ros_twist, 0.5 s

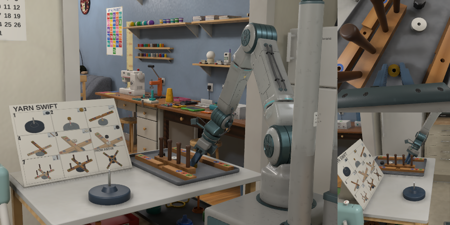R 568 -121 862, 46 23 -86, 45 -89 0, 28. Camera -580 978 1310, 75 -64 -15, -64 -76 1

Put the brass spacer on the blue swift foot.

twist: {linear: {x: 0.000, y: 0.002, z: 0.061}, angular: {x: 0.00, y: 0.00, z: 0.03}}
gripper: {position: 0.000}
